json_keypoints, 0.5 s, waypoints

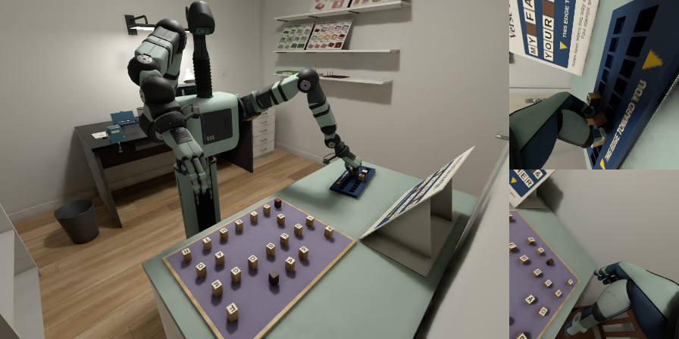R 482 -292 303, 0 0 -100, 100 0 0, 81, tips 13 -10 103, 18 89 104, 3 90 105, -11 90 102. L 478 519 36, -9 47 -88, -98 -19 1, 7, tips 12 -26 104, 13 -53 105, 5 -37 56, -8 -34 51. Base. Camera 924 -499 561, -67 59 -45, 66 75 -1
{"right": {"points": [482.7, -291.6, 422.8, 432.1, -291.6, 302.9, 532.7, -291.6, 302.7], "thumb": [12.5, -10.3, 103.3], "index": [17.7, 89.0, 104.3], "middle": [3.3, 89.6, 105.3], "ring": [-10.5, 89.9, 102.2]}, "left": {"points": [488.9, 462.5, 141.0, 464.4, 516.2, 35.7, 490.8, 521.2, 35.5], "thumb": [12.3, -25.6, 104.2], "index": [13.4, -52.7, 105.3], "middle": [5.4, -37.3, 56.3], "ring": [-8.1, -34.1, 51.1]}, "base": [0.0, 0.0, 0.000]}

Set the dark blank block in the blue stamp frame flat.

{"right": {"points": [482.7, -291.7, 422.7, 432.2, -291.5, 302.8, 532.8, -291.5, 302.7]}, "left": {"points": [489.9, 459.9, 166.5, 469.2, 511.6, 59.8, 488.9, 515.4, 59.7], "thumb": [14.4, -39.6, 100.2], "index": [15.7, -37.8, 99.8], "middle": [5.5, -37.3, 53.4], "ring": [-8.1, -35.1, 47.6]}, "base": [0.2, -0.4, 0.000]}
